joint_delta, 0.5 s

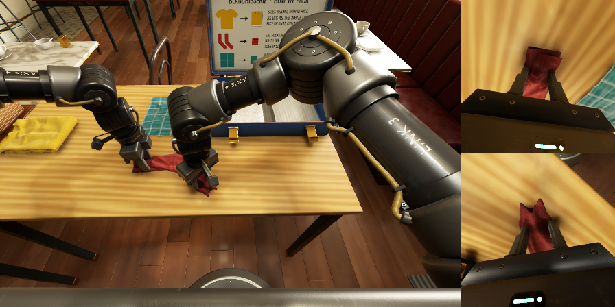R joints 100 -16 -115 89 -61 7 150, 437 93 19, 4 3 -100, -72 70 -1, 40. L joints 100 38 -118 105 -65 3 74, 508 281 20, 1 -5 -100, 99 15 0, 40. Torso joints 649. Base. Head 0 52. Camera 125 0 557, 61 0 -79, 0 -100 0

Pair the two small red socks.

R512507511510493507503503 L507501504506493505505500 B500500500
